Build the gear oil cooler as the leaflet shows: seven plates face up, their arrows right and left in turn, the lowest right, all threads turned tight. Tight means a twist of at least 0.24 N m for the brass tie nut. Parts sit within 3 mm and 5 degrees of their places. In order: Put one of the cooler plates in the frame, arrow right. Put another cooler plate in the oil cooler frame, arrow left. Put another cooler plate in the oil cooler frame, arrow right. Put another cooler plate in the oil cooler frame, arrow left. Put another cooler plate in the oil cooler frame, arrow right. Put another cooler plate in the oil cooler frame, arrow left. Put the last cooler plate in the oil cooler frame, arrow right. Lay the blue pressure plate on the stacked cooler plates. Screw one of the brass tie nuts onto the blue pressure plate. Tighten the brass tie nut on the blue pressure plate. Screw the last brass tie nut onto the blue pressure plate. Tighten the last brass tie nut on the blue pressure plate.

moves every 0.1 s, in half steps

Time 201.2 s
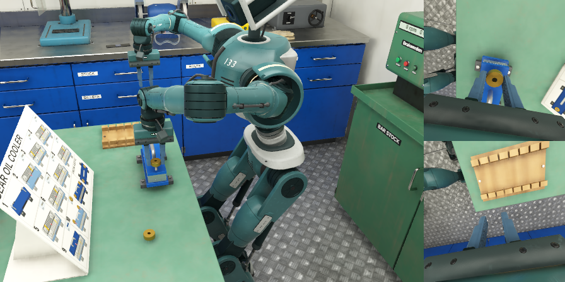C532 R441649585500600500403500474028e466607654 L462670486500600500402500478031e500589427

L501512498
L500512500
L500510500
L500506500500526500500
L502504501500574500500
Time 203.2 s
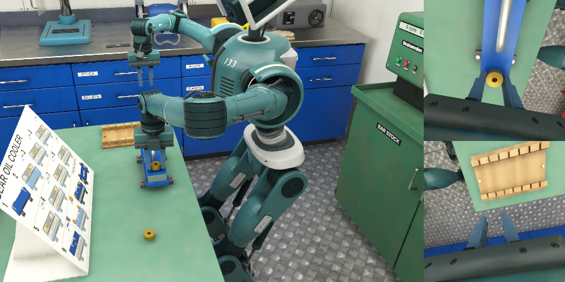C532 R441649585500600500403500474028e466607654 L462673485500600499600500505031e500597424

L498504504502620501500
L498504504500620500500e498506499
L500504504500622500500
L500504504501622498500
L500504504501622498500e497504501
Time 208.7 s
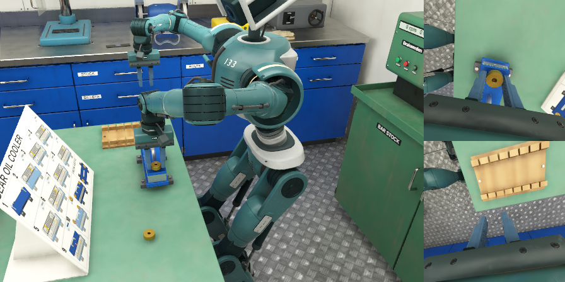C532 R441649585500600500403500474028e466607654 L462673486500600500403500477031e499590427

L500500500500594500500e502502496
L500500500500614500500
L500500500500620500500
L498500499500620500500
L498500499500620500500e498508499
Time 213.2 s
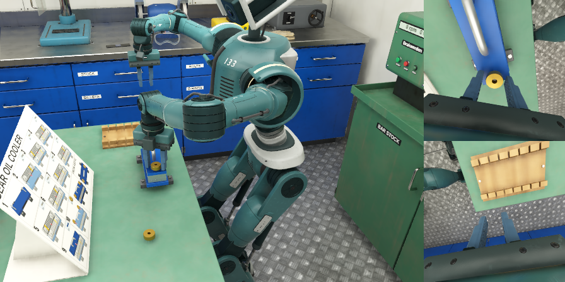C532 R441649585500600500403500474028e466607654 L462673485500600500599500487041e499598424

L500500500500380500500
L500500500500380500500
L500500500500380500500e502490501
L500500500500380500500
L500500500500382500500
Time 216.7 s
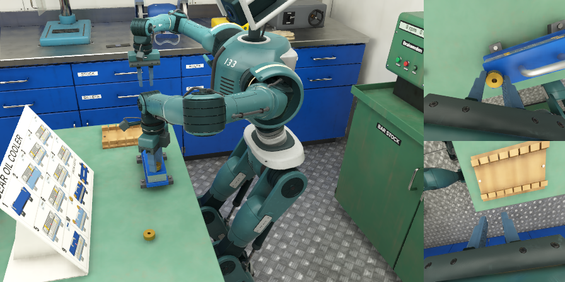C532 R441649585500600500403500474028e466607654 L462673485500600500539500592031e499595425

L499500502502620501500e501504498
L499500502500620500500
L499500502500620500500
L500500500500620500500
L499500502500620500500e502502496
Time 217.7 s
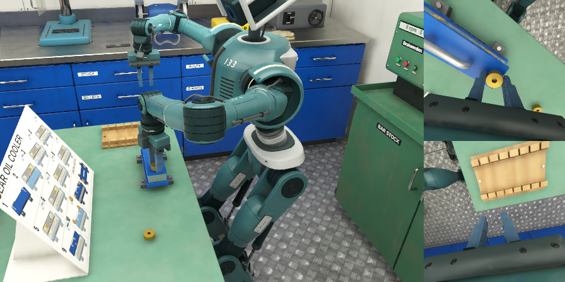C532 R441649585500600500403500474028e466607654 L462673485500600500550500413031e499599424

L500500500500620500500
L500500500500620500500e500502500
L499500502500620500500
L499500502500622500500
R500500500 L500500500500612500500
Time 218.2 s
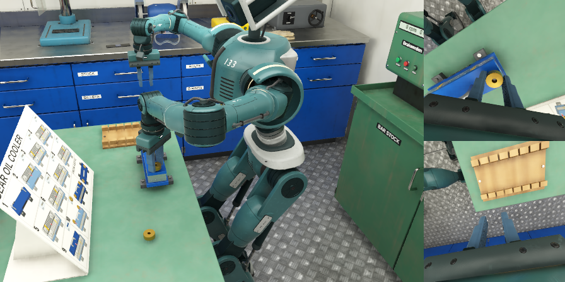C532 R441649585500600500403500474028e466607654 L462673485500600500445500417031e500600423

L500500500500570500500e500498500
L500500500500526500500
hold
hold
L500500500500500500510
hold
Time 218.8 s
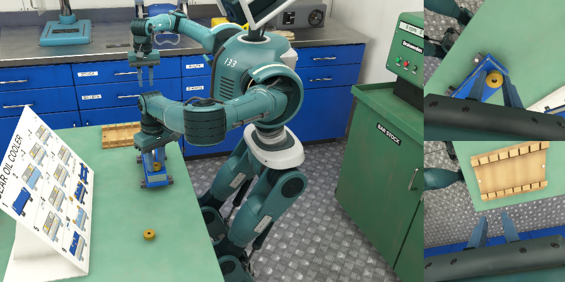C532 R441649585500600500403500474028e466607654 L462673485500600500429500430033e500600423

hold
hold
L500500500500492500500
L500500500500452500500
L500500500500406500500
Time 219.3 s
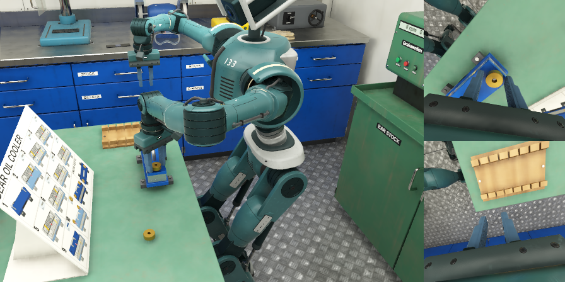C532 R441649585500600500403500474028e466607654 L462673485500600500439500420041e500600423

L500500500500384500500e499494502
L500500500500382500500
L500500500500380500500
L500500500501380498500e499494502
L500500500500380500500
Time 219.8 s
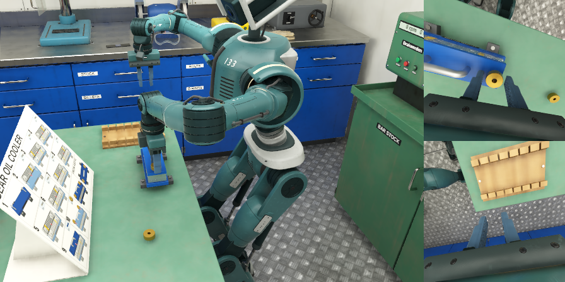C532 R441649585500600500403500474028e466607654 L462673485500600500543500409041e499599424

L500500500500380500500
L500500500500380500500e503490499
L500500500500380500500
L500500500500380500500
L500500500500382500500e503492499
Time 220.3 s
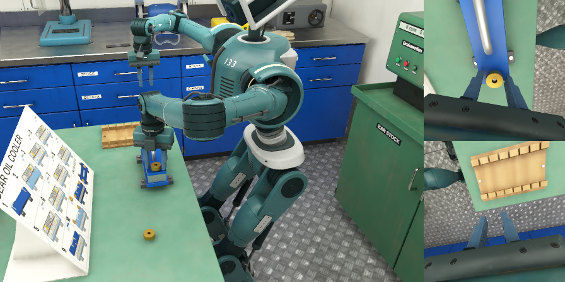C532 R441649585500600500403500474028e466607654 L462673485500600500600500498041e499598424

L500500500500380500500
L500500500500380500500
L500500500500380500500e499492502
L500500500500380500500
L500500500500380500500
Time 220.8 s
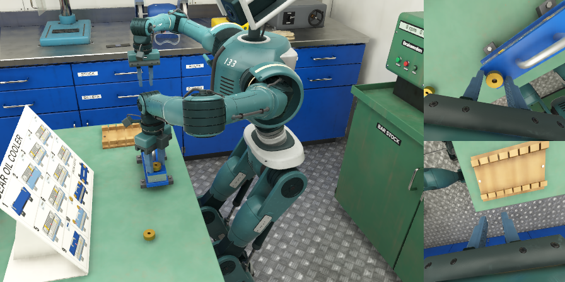C532 R441649585500600500403500474028e466606654 L462673485500600500546500589041e499596425

L500500500500382500500e500490504
L500500500500382500500
L500498500500380500500
L500500500500380500500e497492505
L500500500500380500500
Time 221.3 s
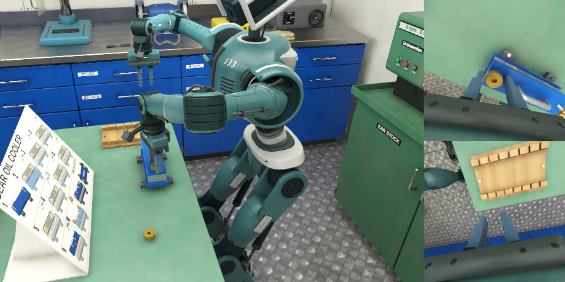C532 R441649585500600500403500474028e466607654 L462673485500600500442500581041e499594425

L500500500500380500500
L500500500500380500500e500486504
L500500500500380500500
L500500500501390498500
L500500500501430498500
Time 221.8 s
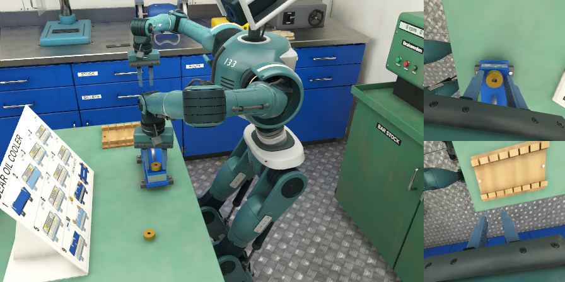C532 R441649585500600500403500474028e466607654 L462673485500600500401500486041e499591426

L498500499500474500500
L500500500
hold
L500500500500500500460
hold
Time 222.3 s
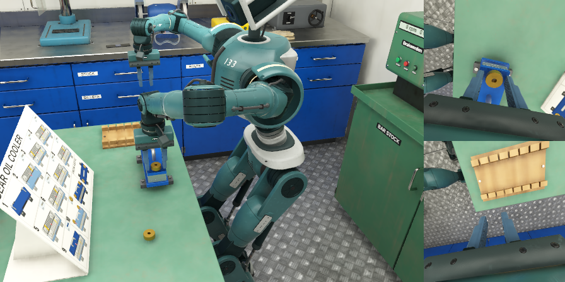C532 R441649585500600500403500474028e466607654 L462673485500600500403500475038e499591426

hold
hold
L498500499500508500500
L500500500500550500500e499498502
L500500500500594500500
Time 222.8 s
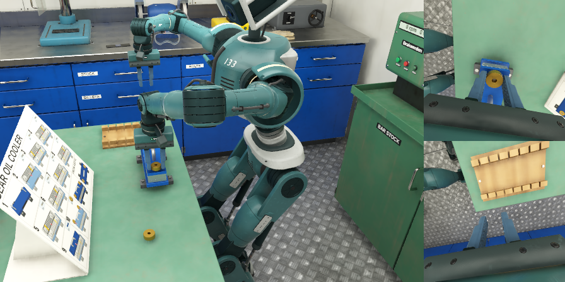C532 R441649585500600500403500474028e466607654 L462673485500600500401500489031e499591426

L500500500500616500500
L498500499500620500500
L498500499500620500500e499510497
L498500499500620500500
L500500500500620500500
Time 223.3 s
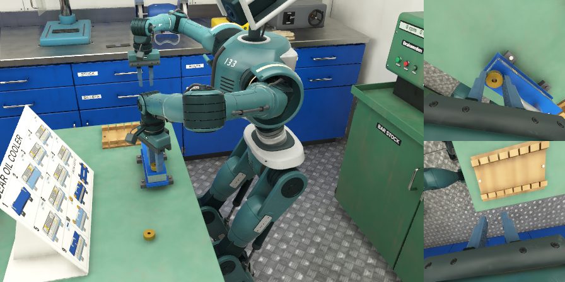C532 R441649585500600500403500474028e466607654 L462673485500600500445500583031e499594425

L500500500500620500500e501504498
L500500500500620500500
L500500500502620501500
L498500499502620501500e502506496
L500500500500620500500
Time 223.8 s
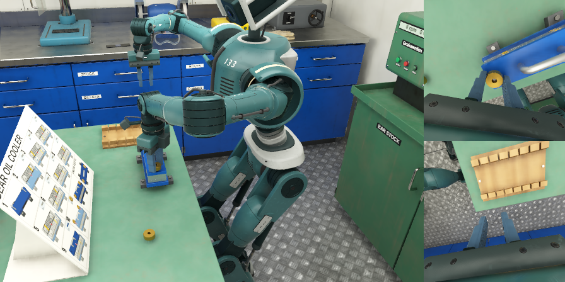C532 R441649585500600500403500474028e466607654 L462673485500600500550500587031e499596425

L500500500500620500500
L500500500500620500500
L500500500500620500500e501504498
L500500500500620500500
L500500500500620500500
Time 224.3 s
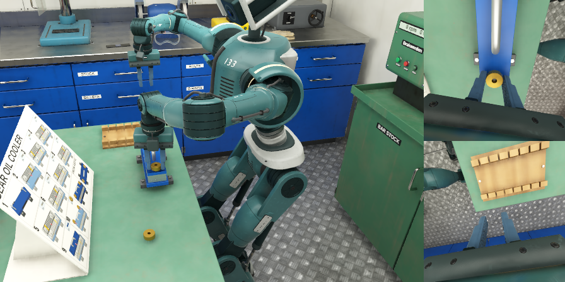C532 R441649585500600500403500474028e466607654 L462673485500600500600500494031e499598424

L500500500500620500500e501504498
L500500500500620500500
L500500500500620500500
L500500500500620500500e501504498
L500500500500620500500
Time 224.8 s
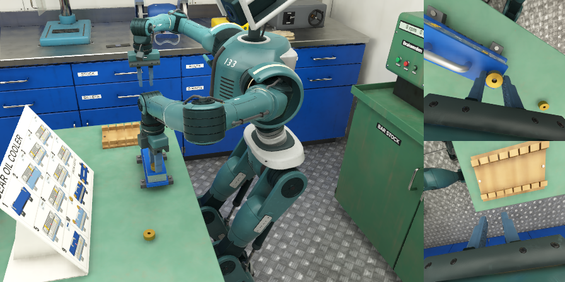C532 R441649585500600500403500474028e466607654 L462673485500600500540500408031e499599424

L500500500500620500500
L500500500500620500500e500502500
L500500500500620500500
L500500500500612500500
L500500500500570500500
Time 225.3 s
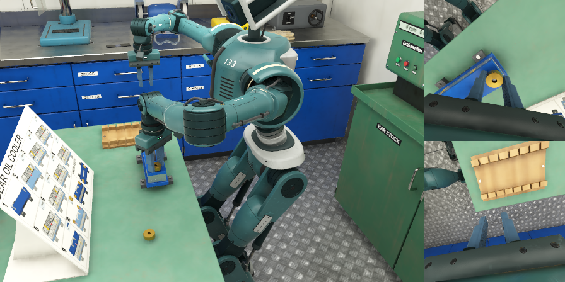C532 R441649585500600500403500474028e466607654 L462673485500600500437500422031e500601423

L500500500500526500500
hold
hold
L500500500500500500510
hold
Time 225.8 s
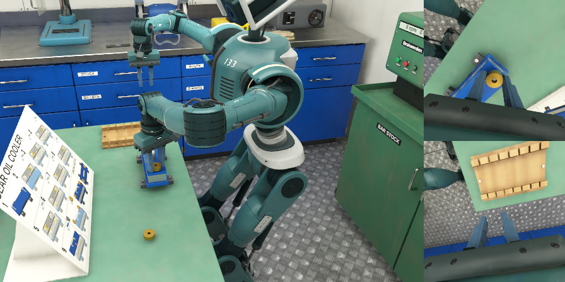C532 R441649585500600500403500474028e466607654 L462673485500600500429500430036e500601423

hold
hold
L500500500500492500500
L500500500500450500500e499494502
L500500500500406500500
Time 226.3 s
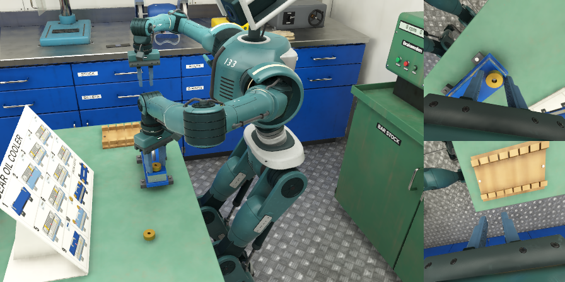C532 R441649585500600500403500474028e466607654 L462673485500600500440500420041e500600423

L500500500500386500500
L500500500500382500500e499494502
L500500500500380500500
L499500502500380500500e499492502
L500500500502380501500
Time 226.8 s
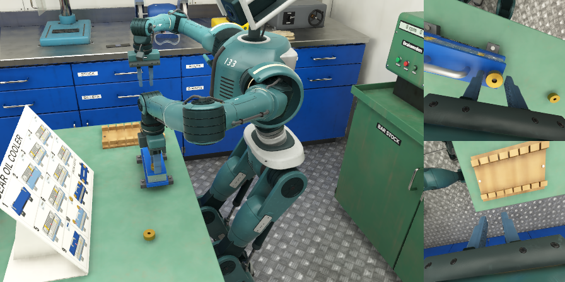C532 R441649585500600500403500474028e466607654 L462673485500600499542500409041e499599424

L500500500502380501500e502492501
L500500500500380500500
L500500500501380498500
L500500500500380500500e498494504
L498500499500380500500
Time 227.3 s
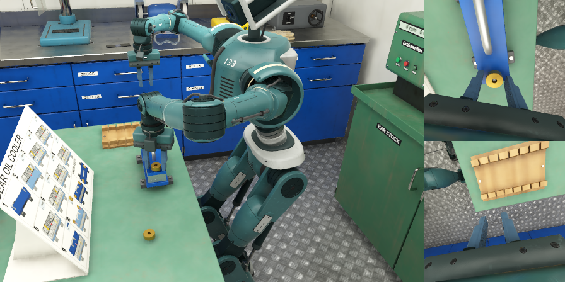C532 R441649585500600500403500474028e466607654 L462673485500600500600500498041e499598424

L500500500500382500500
L500500500500380500500e502490501
L500500500500380500500
L500498500500380500500
L500500500500380500500e499492502
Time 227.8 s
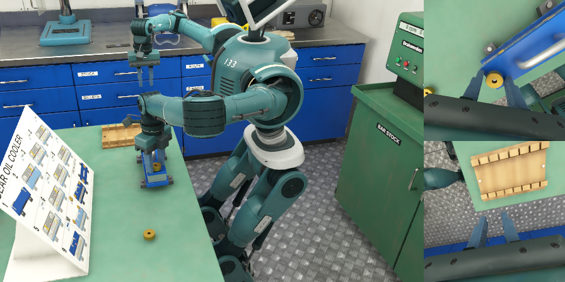C532 R441649585500600500403500474028e466607654 L462673485500600500546500589041e499596425

L500500500500382500500
L500500500500380500500
L500500500500380500500e500490504
L500500500500380500500
L500500500500380500500
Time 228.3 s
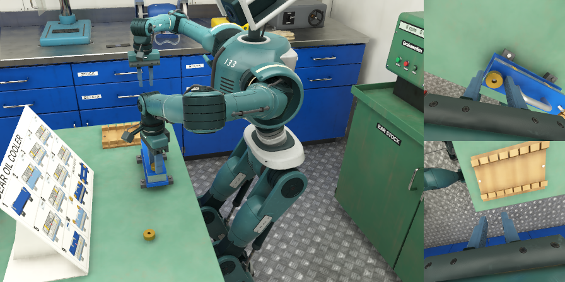C532 R441649585500600500403500474028e466607654 L462673485500600500442500581041e499594425

L500500500500380500500e497490505
L500500500500380500500
L500500500500380500500
L500500500500390500500e500488504
L500500500500430500500
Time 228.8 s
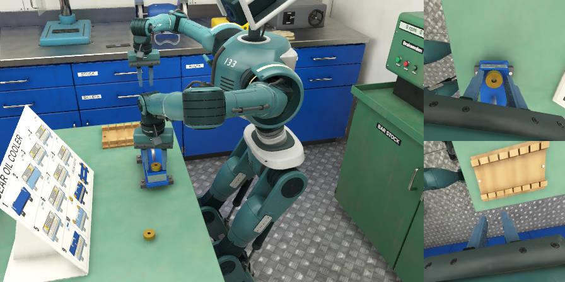C532 R441649585500600500403500474028e466607654 L462673485500600500401500487041e499591426

hold
L500500500501496498500
hold
L500500500
L500500500500500500460
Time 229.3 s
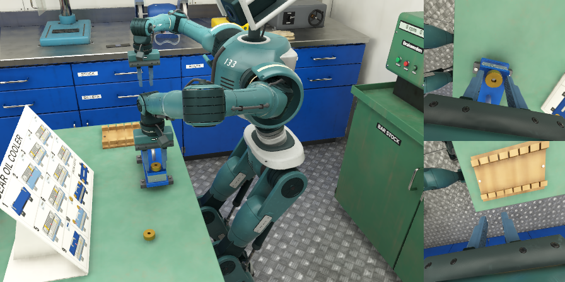C532 R441649585500600500403500474028e466607654 L462673485500600500403500475041e499591427

hold
hold
hold
L498500499499508502500
L500500500499546502500
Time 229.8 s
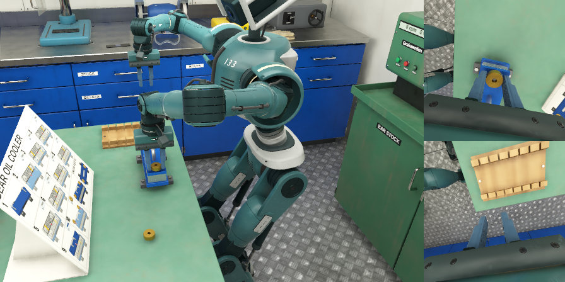C532 R441649585500600500403500474028e466607654 L462673485500600500403500477031e499591427

L500500500500588500500
L498500499500610500500
L498500499500612500500e499508497
L498500499500612500500
L498500499500614500500e501504498
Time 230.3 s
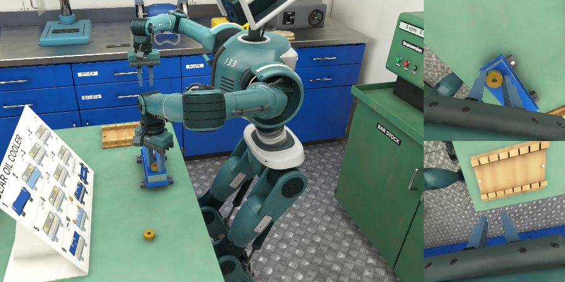C532 R441649585500600500403500474028e466607654 L462673485500600500423500564031e499594426

L498500499500614500500
L498500499500612500500
L498500499502612501500e502504496
L498500499502614501500
L500500500499614502500
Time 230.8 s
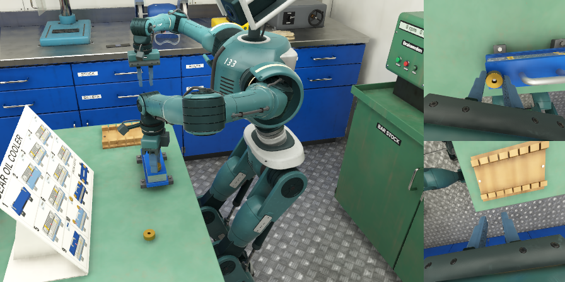C532 R441649585500600500403500474028e466606654 L462673485500600500517500599031e499595425

L500500500499614502500
L500500500500614500500e501504498
L501500498500614500500
L501500498500616500500
L501500498500616500500e501504498
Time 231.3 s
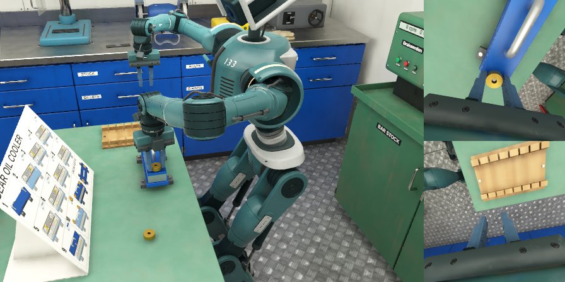C532 R441649585500600500403500474028e466607654 L462674486500600500594500535030e499597424

L499500497500616500500
L499500497499614502500
L498500499499616502500
L498500499499616502500e500500500
L498500499500616500500
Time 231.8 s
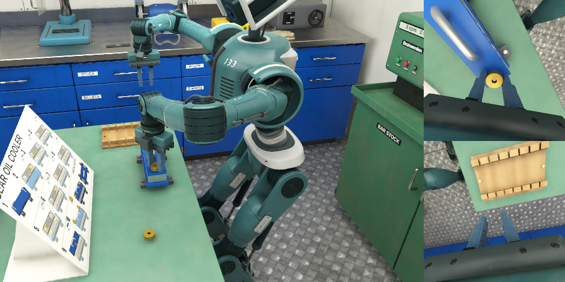C532 R441649585500600500403500474028e466607654 L462674485500600500578500437031e500599424

L498500499500618500500
L498500499499618502500
L500500500499618502500e500500500
L502500501500616500500
L502500501500608500500
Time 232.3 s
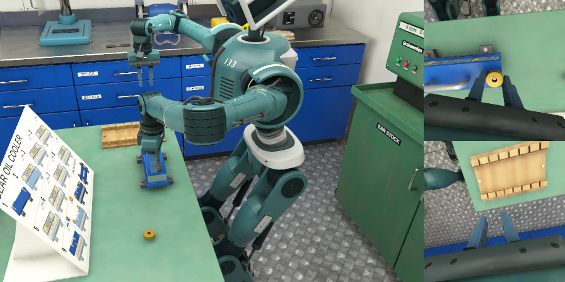C532 R441649585500600500403500474028e466607654 L462674485500600500484500401032e500600423

L500500500500570500500
L500500500500528500500
hold
hold
L501500498500502500511
